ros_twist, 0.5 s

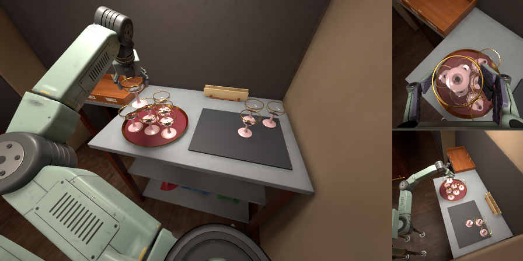R 684 468 233, 36 36 -86, 72 -70 1, 89. Camera 234 28 508, 68 24 -69, 33 -94 0

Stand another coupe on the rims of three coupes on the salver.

twist: {linear: {x: 0.000, y: 0.002, z: -0.013}, angular: {x: 0.00, y: 0.00, z: 0.00}}
gripper: {position: 0.086}
